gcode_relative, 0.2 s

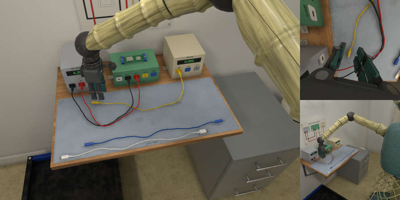R 890 -250 70, -1 1 -100, -67 75 1, 34. Camera 289 66 755, 46 -48 -75, -71 -70 1

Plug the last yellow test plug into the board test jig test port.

G91 G1 X-2.2 Y1.5 Z-28.0 A-0.3 B-0.2 C0.3 S34.5
